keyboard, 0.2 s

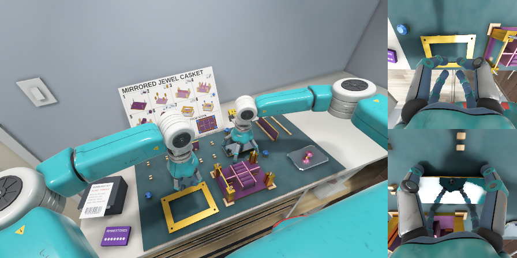R 142 585 480, 0 100 0, 90 0 -44, 126, tips 0 -70 123, 69 0 123, 0 70 123, -69 0 123. L -65 477 281, -1 100 0, 44 0 90, 26, tips 0 20 123, 20 0 123, 0 -19 123, -20 0 123. Base. Camera 611, -6 68 73, 100 9 0

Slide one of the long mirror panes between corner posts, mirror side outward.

R> f4 x1 L> x1
